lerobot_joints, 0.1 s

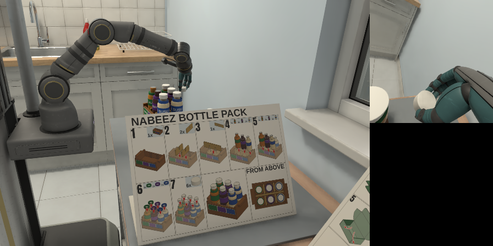R joints -4 36 -2 75 43 55 -61, 579 136 156, -15 15 -98, 69 72 1, 28, tips 13 18 104, 17 58 105, 3 57 105. Torso joints 486. Base. Camera 240 -1138 540, 25 89 -39, 97 -26 2
{"j1.pos": -4.0, "j2.pos": 36.2, "j3.pos": -2.1, "j4.pos": 75.3, "j5.pos": 43.3, "j6.pos": 54.6, "j7.pos": -61.4, "grip.pos": 34, "thumb_x.pos": 12.5, "thumb_y.pos": 17.6, "thumb_z.pos": 104.3, "index_x.pos": 17.3, "index_y.pos": 58.2, "index_z.pos": 105.0, "middle_x.pos": 3.2, "middle_y.pos": 57.4, "middle_z.pos": 105.0, "t1.pos": 486.3, "forward.pos": 0.0, "left.pos": 0.0, "turn_left.pos": 0.0}

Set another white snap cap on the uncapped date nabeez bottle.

{"j1.pos": -2.6, "j2.pos": 22.7, "j3.pos": -0.9, "j4.pos": 86.0, "j5.pos": 41.4, "j6.pos": 61.9, "j7.pos": -65.6, "grip.pos": 16, "thumb_x.pos": 13.9, "thumb_y.pos": 36.9, "thumb_z.pos": 99.4, "index_x.pos": 16.9, "index_y.pos": 45.5, "index_z.pos": 101.3, "middle_x.pos": 4.1, "middle_y.pos": 51.5, "middle_z.pos": 103.2, "t1.pos": 486.3, "forward.pos": 0.0, "left.pos": 0.0, "turn_left.pos": 0.0}
